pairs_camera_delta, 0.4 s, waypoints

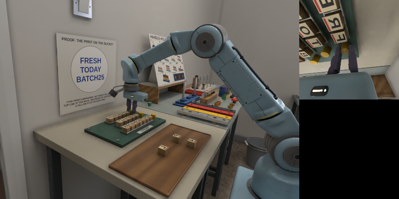R -88 45 813, -8 97 25, -84 -20 51, 18. Camera 291, 8 -96 -25

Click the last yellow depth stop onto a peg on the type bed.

position x=+0 y=-4 z=-1 rotation rx=+0.1 ry=+0.1 rz=-0.2 grip=-9
